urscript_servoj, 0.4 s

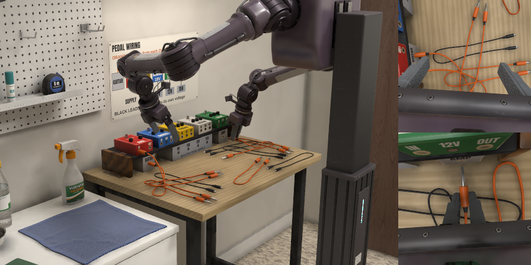R joints 25 38 -49 75 -41 -41 83, 519 -241 38, 30 0 -95, 0 -100 0, 13. L joints 40 56 -51 83 -79 4 3, 444 266 184, -10 -46 -88, -98 21 0, 110. Torso joints 914. Base. Camera -833 1639 741, 61 -74 -28, -77 -64 1
servoj([0.4368, 0.6553, -0.8587, 1.3075, -0.7185, -0.7225, 1.4538]) # right
rq_move(226) # right
servoj([0.6996, 0.9858, -0.8881, 1.4522, -1.3864, 0.0659, 0.0572]) # left
rq_move(1) # left
set_torso([0.914])
set_base([0.000, 0.000, 0.0000])

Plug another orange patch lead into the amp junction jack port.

servoj([0.4537, 0.6357, -0.8617, 1.2745, -0.7010, -0.7211, 1.4387]) # right
rq_move(255) # right
set_base([0.000, 0.000, -0.0002])
